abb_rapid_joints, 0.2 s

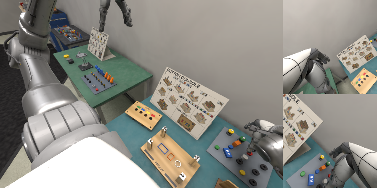R joints 45 30 -50 114 26 -89 55, 629 -55 1003, 0 0 -100, 97 26 0, 104, tips 9 -10 133, 26 112 135, 6 113 135, -11 44 71. L joints -13 88 69 123 102 -105 30, 367 531 1380, 0 0 -100, -100 0 0, 104, tips 9 10 133, 25 -112 135, 7 -113 135, -11 -113 131. Torso joints 814. Base. Head 50 44. Camera 107 65 1516, 46 55 -70, 77 -64 0
T_ROB_R: MoveAbsJ [44.5,30.3,-49.6,114.3,26.5,-89.0,54.7], vmax, fine, tool0;
T_ROB_R: g_MoveTo 103.7;
T_ROB_R: Set_thumb [8.7,-10.1,133.0];
T_ROB_R: Set_index [25.9,112.3,134.9];
T_ROB_R: Set_middle [6.5,112.8,135.3];
T_ROB_R: Set_ring [-10.7,43.6,71.5];
T_ROB_L: MoveAbsJ [-13.3,87.9,68.8,123.1,101.9,-105.0,30.4], vmax, fine, tool0;
T_ROB_L: g_MoveTo 103.7;
T_ROB_L: Set_thumb [8.8,9.9,133.1];
T_ROB_L: Set_index [24.9,-112.5,134.8];
T_ROB_L: Set_middle [6.5,-112.6,135.3];
T_ROB_L: Set_ring [-11.4,-113.3,131.3];
Set_torso [814.0];
Set_base [0.0,0.0,0.0];
Set_head [50.1,44.3];

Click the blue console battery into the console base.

T_ROB_R: MoveAbsJ [44.5,30.3,-49.6,114.3,26.5,-88.9,54.7], vmax, fine, tool0;
T_ROB_R: Set_thumb [8.8,-8.5,133.6];
T_ROB_R: Set_index [25.9,111.3,135.4];
T_ROB_R: Set_middle [6.5,112.7,135.4];
T_ROB_R: Set_ring [-10.8,43.7,71.7];
Set_base [0.0,0.1,0.0];
